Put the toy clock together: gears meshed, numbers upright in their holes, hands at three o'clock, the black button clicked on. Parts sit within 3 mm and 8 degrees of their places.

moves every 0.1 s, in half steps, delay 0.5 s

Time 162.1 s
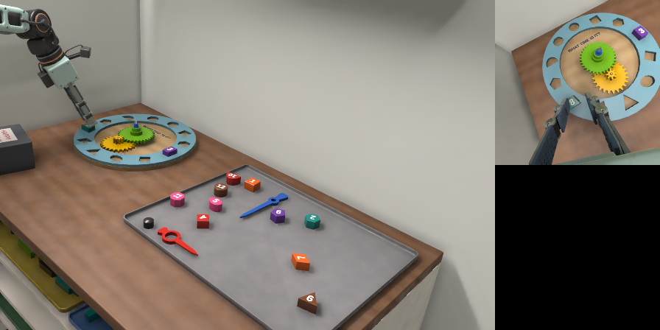C528 R404642575533592523553502415040e346553480

R573496417500516509500e538460491
R573498417499516507500
R573498417499516507500
R573500417500516509500
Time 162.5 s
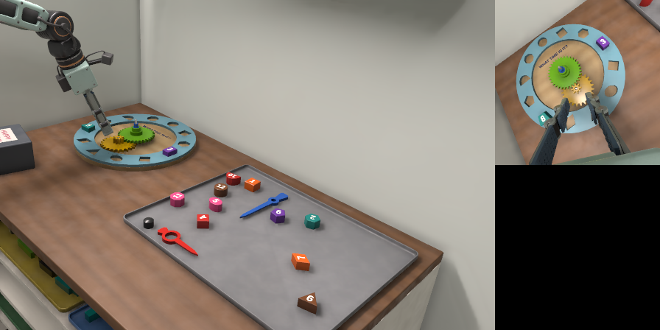C528 R420640556529593521542507410040e350541477

R573500415500518509500e553476490
R573500415499518507500e551482491
R573500415499516507500e556484491
R574500414500516509500e560488492
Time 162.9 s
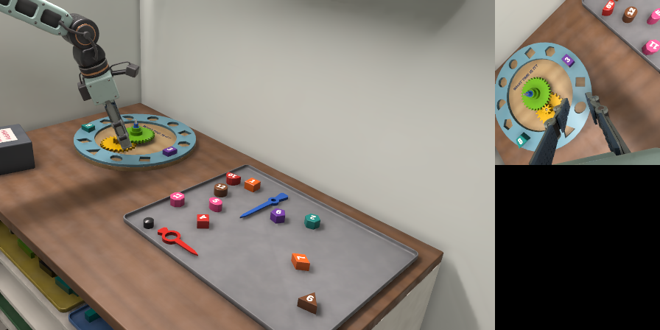C528 R435639540526595518532509406040e357534475

R575500416499518507500
R573502417499518507500
R573502415499516507500
R573502415499516507500e566504491
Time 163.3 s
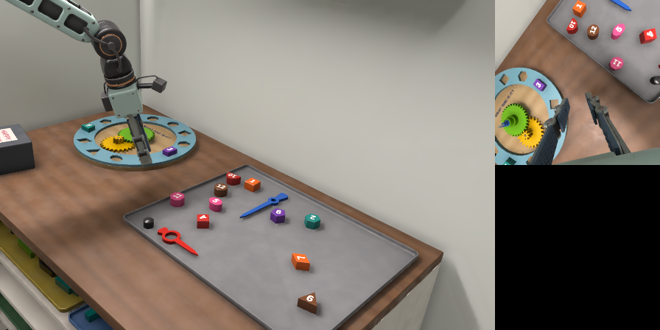C528 R451639522522596515519511402040e369528473

R573502417499518507500e565512492
R573502419499518507500e567514488
R573504415499516507500e570516485
R574504414498516505500
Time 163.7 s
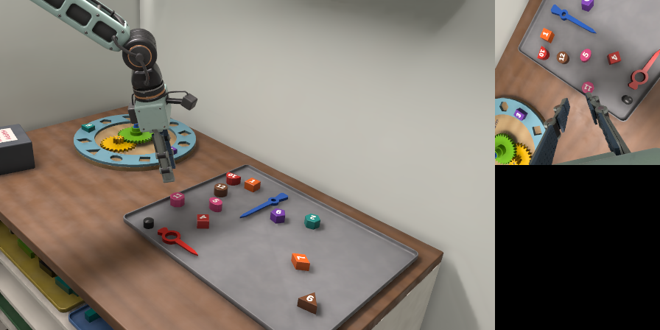C528 R468639503518598513506512401040e383525471

R572504418496518506500
R572504418496518506500
R573504417498516505500
R573506415498516505500e574534469
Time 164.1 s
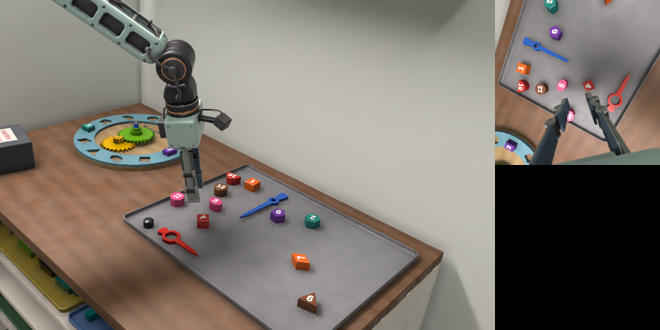C528 R486640483513599510490511401040e403528468

R573506415498516505500e572540466
R572506418498518505500e573542459
R573506417498518505500
R573508417497516504500
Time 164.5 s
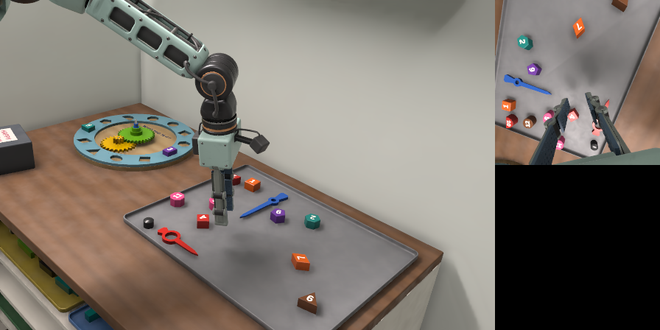C528 R501641467509599507479509403040e415532464

R571510420497516504500
R568512424497516504500
R556514436497514504500
R541514452498510501500
